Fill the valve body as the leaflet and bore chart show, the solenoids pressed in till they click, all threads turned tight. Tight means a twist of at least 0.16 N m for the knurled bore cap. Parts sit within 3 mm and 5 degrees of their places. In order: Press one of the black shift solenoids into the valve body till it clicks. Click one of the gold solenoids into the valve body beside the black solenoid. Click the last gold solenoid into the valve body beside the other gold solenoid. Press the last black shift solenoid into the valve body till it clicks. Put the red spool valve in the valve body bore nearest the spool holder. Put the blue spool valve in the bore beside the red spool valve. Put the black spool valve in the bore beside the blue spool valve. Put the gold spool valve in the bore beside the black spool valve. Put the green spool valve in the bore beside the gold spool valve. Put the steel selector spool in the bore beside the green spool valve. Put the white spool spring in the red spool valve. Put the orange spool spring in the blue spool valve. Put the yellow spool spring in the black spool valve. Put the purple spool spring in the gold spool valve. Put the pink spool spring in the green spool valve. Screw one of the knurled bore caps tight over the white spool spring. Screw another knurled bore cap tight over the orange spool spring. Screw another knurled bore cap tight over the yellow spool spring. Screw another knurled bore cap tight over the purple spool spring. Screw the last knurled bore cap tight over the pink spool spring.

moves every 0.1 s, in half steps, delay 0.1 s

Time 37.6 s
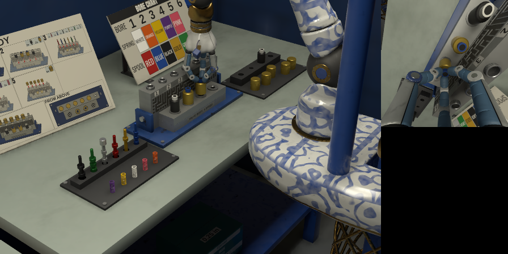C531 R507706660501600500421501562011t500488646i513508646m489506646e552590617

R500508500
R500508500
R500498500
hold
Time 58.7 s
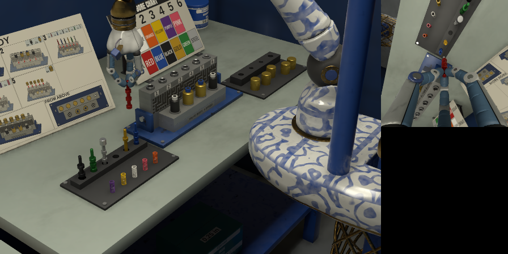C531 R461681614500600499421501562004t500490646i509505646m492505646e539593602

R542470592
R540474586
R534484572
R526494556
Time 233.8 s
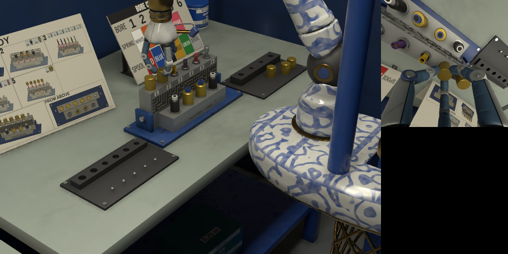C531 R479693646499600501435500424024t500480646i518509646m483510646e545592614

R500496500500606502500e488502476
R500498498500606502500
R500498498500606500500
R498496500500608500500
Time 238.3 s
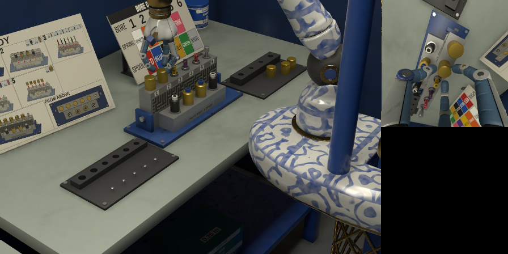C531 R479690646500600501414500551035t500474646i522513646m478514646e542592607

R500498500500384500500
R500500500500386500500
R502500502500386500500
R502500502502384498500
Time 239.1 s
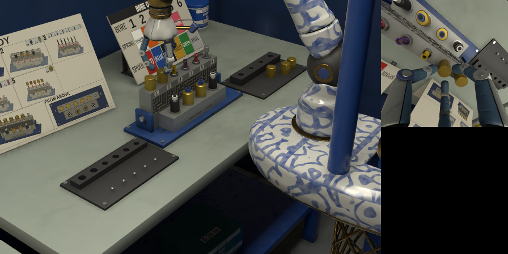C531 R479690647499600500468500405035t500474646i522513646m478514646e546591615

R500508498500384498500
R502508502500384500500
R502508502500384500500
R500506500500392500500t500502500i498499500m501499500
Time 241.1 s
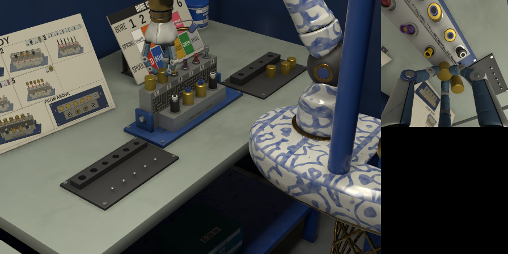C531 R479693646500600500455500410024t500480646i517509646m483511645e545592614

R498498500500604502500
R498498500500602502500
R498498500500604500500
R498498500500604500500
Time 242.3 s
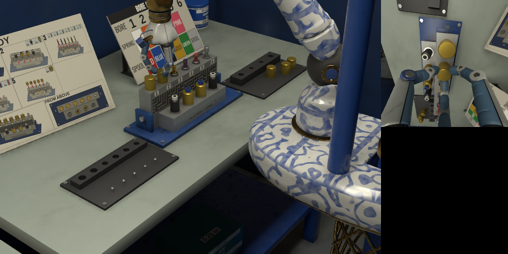C531 R479693647500600501472499596024t500480646i516510645m482511646e538593603

R500498498498604500500e484510476
R500498498500604500500
R500498498500602500500
R500498498500604500500
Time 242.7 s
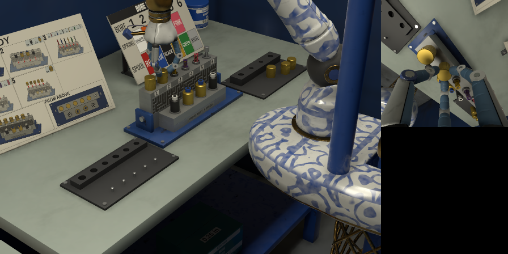C531 R479693647501600500540500592024t500480645i516510645m482511646e535595599

R500498496500598500500
R500498496500580500500
R500498496498558502500t500515493i482490490m518487489
R500498496498530502500t500505498i493496497m506495497
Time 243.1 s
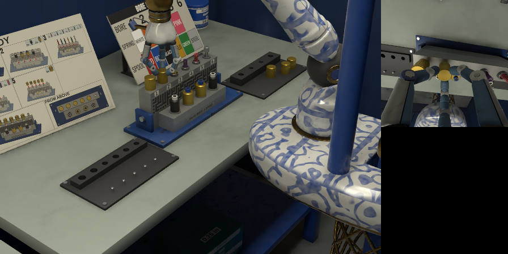C531 R479693647500600500591500542024t500480645i516510646m482511646e532597594

R500498496500508500500t500499500i500500499m499500500
R498500496t500499500i500501500
R500502498m499500500
hold
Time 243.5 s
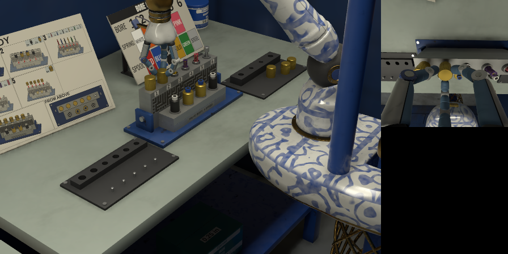C531 R479693646500600500592500539029t500479646i520512647m481512646e532597594

R500502500
Rt500501501i500499500m498500501
Rt500503501
hold
Rt500501500m500499500
Rt500506497i491494496m509495496
Rt500511494i484490492m516491492
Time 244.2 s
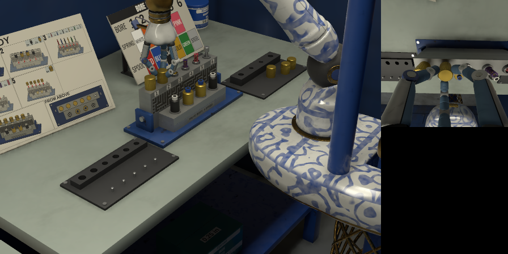C531 R479694646500600500592500539027t500481647i520512647m480511646e532597594

Rt500515493i479488489m519489490
Rt500514493i481489490m517490491
Rm517491491
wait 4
R502498500
hold
hold
R502498500500516500500
R502498500500532500500
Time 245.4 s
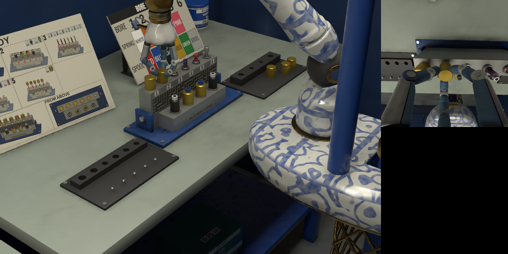C531 R479694646500600500593500538024t500482646i519510646m482510646e532598594

R502498500500538500500t500514493i479490489m518491491
R502498500500538500500t500516492i476490487m520489489
R502498500500538500500t500519490i473489485m522487487
R502498500498538500500i471490484m522486486e490508486
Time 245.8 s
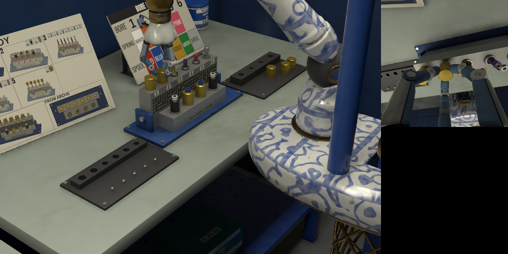C531 R479694646500600500599500511024t500482646i520508646m483511645e530599592

R502498500498538500500m521485486
R502498500500536500500i470491483
R502498500500536500500
R502498498500538500500i470493483m519482486
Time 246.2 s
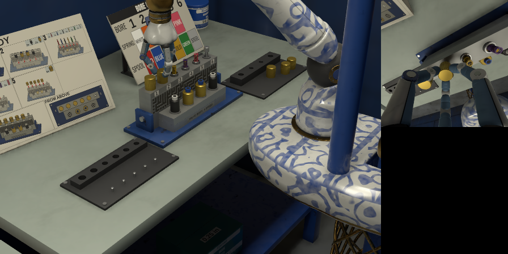C531 R479694647500600499598500483024t500482646i520507646m485513645e528600590

R502498498500538500500
R502496498500536500500t501520489i469495483
R502496498500528500500m517480487
R502498498500520500500i468497484
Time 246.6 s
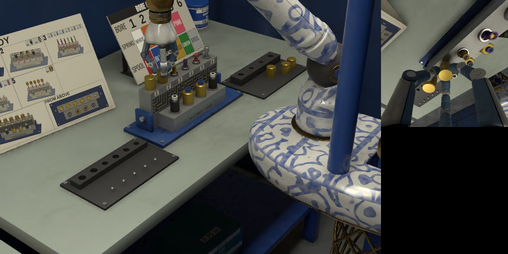C531 R479694647500600500591500458024t500482646i521506646m485513645e527601588

R502498500500500500500
R502498500500492500500t501520489i467498483m517479486
hold
hold
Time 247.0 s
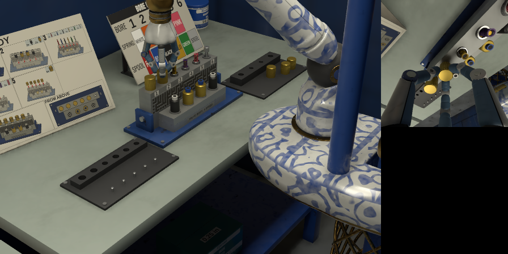C531 R479694647500600500590500457023t500482646i520507646m484512645e527601588

Rt501519490i467498483m517479486
Rt501517491i470495484m519483487
Rt500508497i486499495m508492496
Rt500499500i501500500m501501500
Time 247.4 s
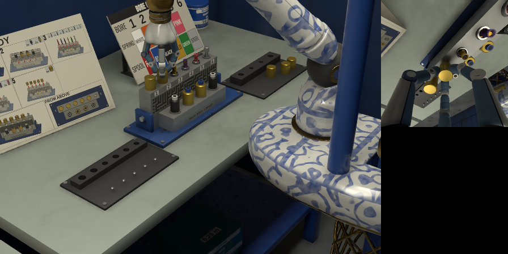C531 R479694647500600500590500457023t500482646i520507646m483511645e527601588

Rm500501500
R500498498t500499500i501501500m499501500
Rt500499500i501502500m498501500
Rt500499499
hold
Rt500500499m501499499
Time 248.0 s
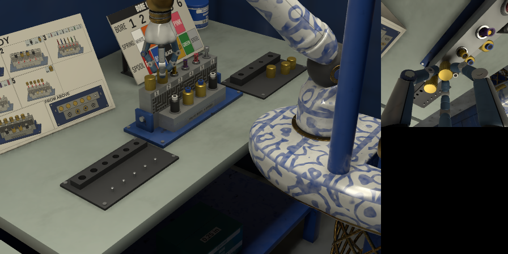C531 R479694647500600500590500456031t500479646i523509646m481513646e527601588

R502486500500490500500t500495500i503503500m497501500
R504468502500478500500t500494501i502504500m496501500
R516460512500462500500i501504500m495501501
R532458526500448500500t500497501
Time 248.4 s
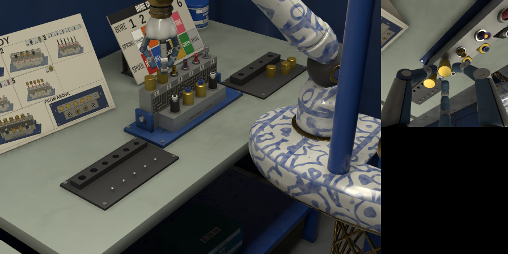C531 R481688648499600500596500472038t500473646i525512646m478514646e531598589

R554470544500440500500i500502500
R570486556502438500500m499500500
R576500562502438500500m499500500
R580506562500440500500
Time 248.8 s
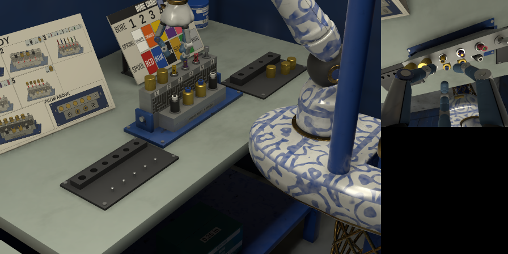C531 R492684657499600500599501513040t500472647i525514646m476514646e538593595

R580508564500440500500
R582508564502438498500
R582508564502438498500
R580506564502440500500
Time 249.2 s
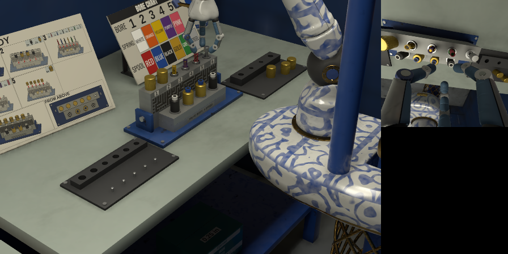C531 R510686671500600499583501556040t500472647i525514646m476514646e545590605

R582508566502438500500
R580508564502438500500
R578506564502440498500
R580506564502440498500
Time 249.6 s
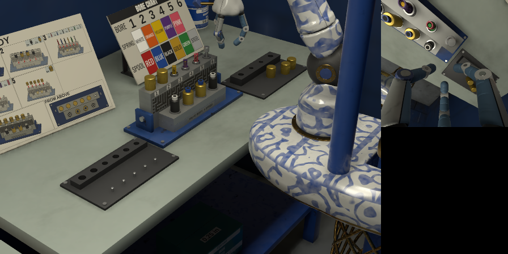C531 R530688688500600499543501590040t500472647i525514646m476514646e551589617

R580508564502438500500
R582510564502438500500
R580514564502438498500
R578518562502438498500
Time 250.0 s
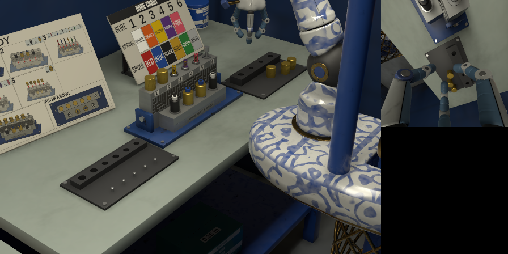C531 R546690700499600499503501600041t500472647i525514646m476514646e555591626

R576530560500438498500
R570546556500440500500e516532562
R552566544502438500500
R532582526504440500500
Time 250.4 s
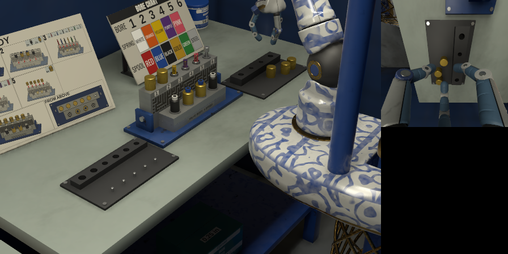C531 R563701714500600499452501587041t500472647i525514646m476514646e560599643

R516580512502444498500
R504568504502452498500
R498548500502466500500
R498528498502482500500
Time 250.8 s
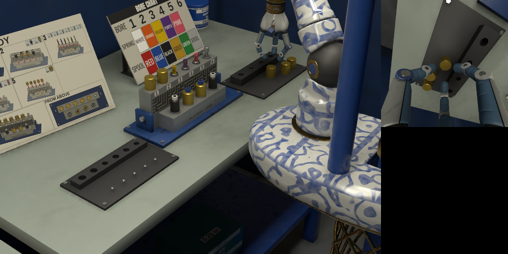C531 R565716715500600499424501565041t500472647i525514646m476514646e562604650

R500514498502492500500
hold
R500500500
hold
hold
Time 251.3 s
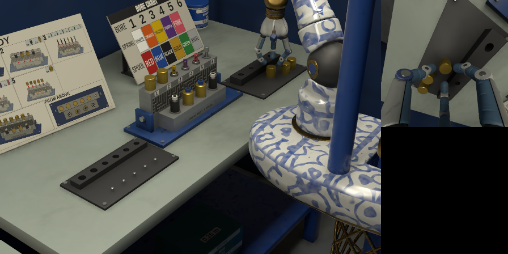C531 R565718715500600500422500562041t500472647i525514646m476514646e562605651

R500514502
R498528504
R498528504
R500520500t500503500i498499500m502499500
R500510498t500505500i496498500m504498500
